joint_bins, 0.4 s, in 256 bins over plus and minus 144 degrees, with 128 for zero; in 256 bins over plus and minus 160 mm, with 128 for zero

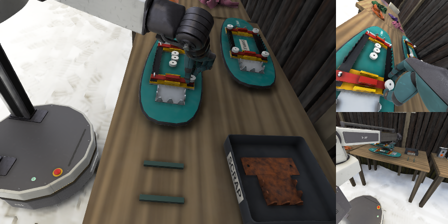R joints 15 85 241 37 -82 -89, 769 -83 924, 1 -1 -100, 36 93 -1, 32, tips 16 24 122, 24 71 123, 7 71 123, -9 31 78, -18 32 70. Torso joints 692. Base. Camera 705 -640 1338, 1 68 -73, 99 10 10

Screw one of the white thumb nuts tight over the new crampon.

127 128 175 124 112 106 89 128 128 128 128 128 128 128 128 128 128 128 128 128 128 128 128 128 128 128
